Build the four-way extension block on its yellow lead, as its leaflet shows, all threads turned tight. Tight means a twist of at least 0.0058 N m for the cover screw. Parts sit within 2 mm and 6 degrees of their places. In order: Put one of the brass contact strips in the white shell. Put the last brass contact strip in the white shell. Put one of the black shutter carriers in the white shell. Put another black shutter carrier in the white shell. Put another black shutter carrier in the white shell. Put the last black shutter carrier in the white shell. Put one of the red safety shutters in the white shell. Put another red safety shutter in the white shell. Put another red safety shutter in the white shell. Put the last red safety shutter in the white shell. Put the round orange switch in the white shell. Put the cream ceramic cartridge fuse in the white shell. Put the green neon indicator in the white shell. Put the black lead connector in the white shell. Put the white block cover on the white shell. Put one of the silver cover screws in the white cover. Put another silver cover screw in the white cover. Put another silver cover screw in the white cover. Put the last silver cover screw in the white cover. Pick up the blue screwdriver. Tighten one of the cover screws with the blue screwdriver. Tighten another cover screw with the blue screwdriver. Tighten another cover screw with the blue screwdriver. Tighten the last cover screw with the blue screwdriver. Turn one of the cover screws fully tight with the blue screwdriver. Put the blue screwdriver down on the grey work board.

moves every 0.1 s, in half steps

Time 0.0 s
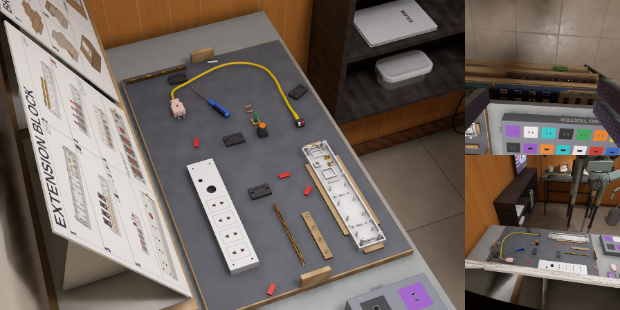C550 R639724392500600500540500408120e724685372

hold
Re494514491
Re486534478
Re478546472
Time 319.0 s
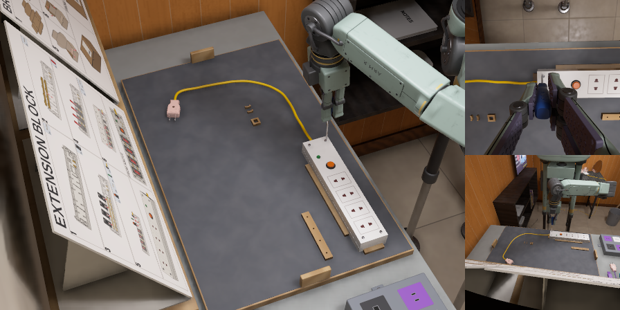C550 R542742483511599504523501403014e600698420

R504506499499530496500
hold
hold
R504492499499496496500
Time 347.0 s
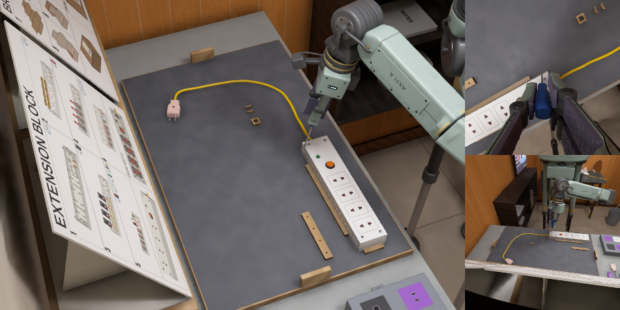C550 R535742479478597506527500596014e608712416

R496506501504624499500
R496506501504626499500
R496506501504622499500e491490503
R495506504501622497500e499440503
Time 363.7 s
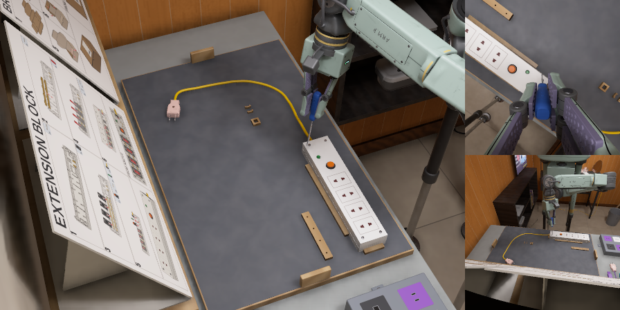C550 R534738481487597479414500550014e600686424

R499488496515424495500e494476513
R499490496518420496500e487508500
R499492496518420498500e494516494
R499496496517424501500e508504497
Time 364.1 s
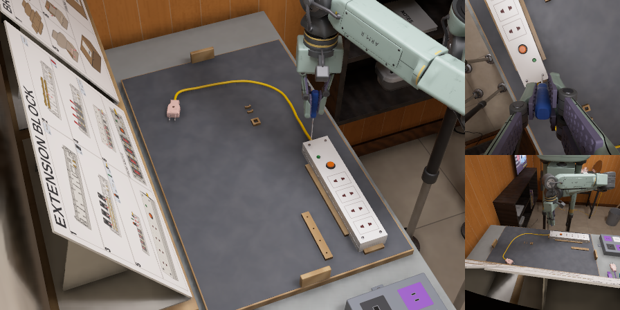C550 R534736480499599488400499496014e599686425

R499500498511442503500
R500506500507464502500
R499506498504482501500
hold
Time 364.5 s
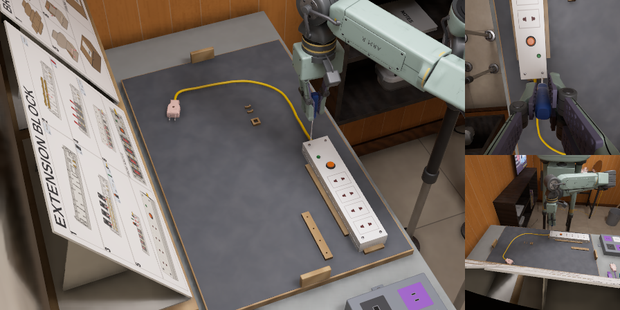C550 R534737480501600493404499472014e601684425

hold
R501500502500500500500
hold
hold
R498512501500498500500
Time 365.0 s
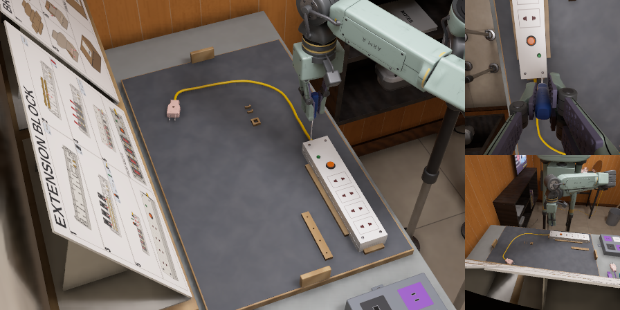C550 R534737480501600493404499472014e601684425

R496522499
R496524499500498500500
R498518501
R500508500
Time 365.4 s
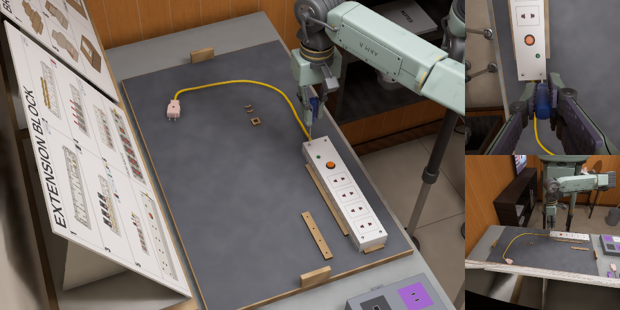C550 R533741480501600493404499471014e600685425

hold
hold
R502504499500498500500
R504502501
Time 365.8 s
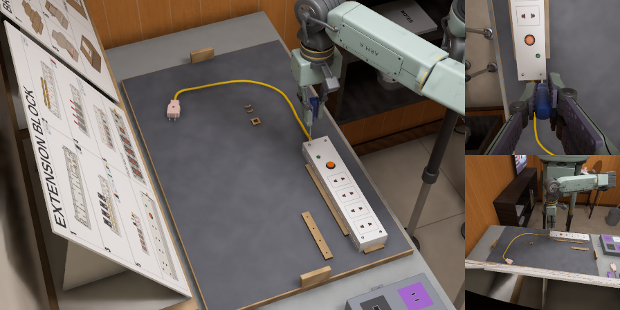C550 R533741480501600493405498470014e601685425

R506502500
R506502500500504500500
R502502499500526500500
R498502501501554497500e489534487
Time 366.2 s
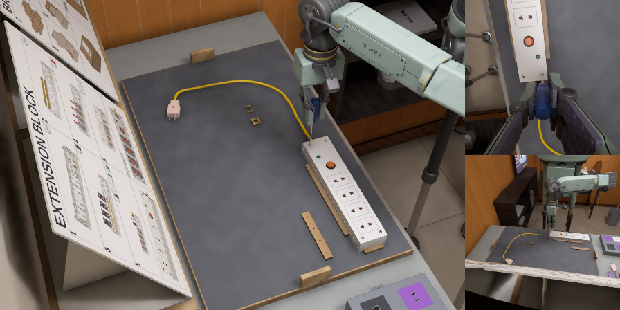C550 R534741480499600493402498482014e602686424

R496502499499586498500
R496504499500608500500
R496504499500618500500e492550484
R498504501500618500500e502536487
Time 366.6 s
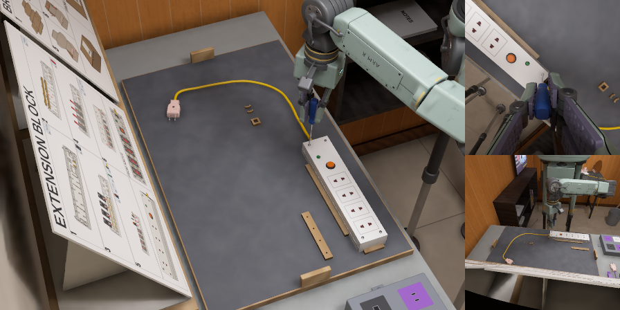C550 R533741480496600495416499554014e599696421

R498504501500620500500e512518492
R498504501502620499500e512520492
R498504501502620499500e513512496
R499504503502618499500e509514495
